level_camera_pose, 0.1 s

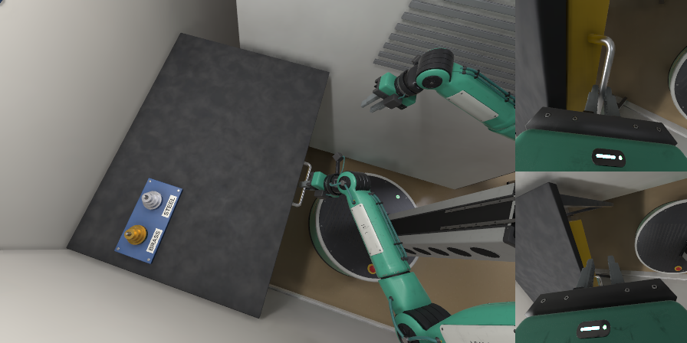R 360 689 434, -33 94 10, 89 35 -29, 26. L 171 863 213, -53 83 17, 79 55 -26, 12. Base. Camera 1606, 0 96 30, 100 0 0
R590672359467594510589535471026 L543716303447583517579555474012 B500500500

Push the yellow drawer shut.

L542716304447583518579556474000
